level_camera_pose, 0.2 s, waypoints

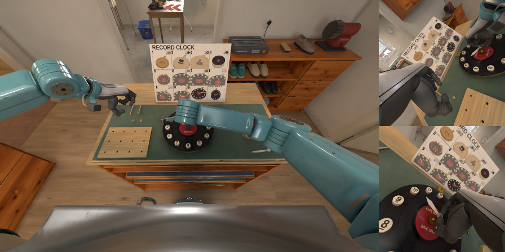R -2 479 350, 1 100 -1, 17 1 99, 3, tips 18 34 106, 18 58 108, 6 44 65. L -246 375 345, 0 100 0, -48 0 -87, 15, tips 17 -26 106, 17 -68 108, 6 -44 74. Base. Head 0 55. Camera 551, 0 82 57, 100 0 0
R499620338501600499517501599003t500500500i500500500m500500500 L438594336500600500452500413015t500500500i500500500m500500500 B500500500 E500500

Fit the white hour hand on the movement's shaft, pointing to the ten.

R499621338500600499517501599001t501503499i501497498 L439594336500600500452500413015 E499500
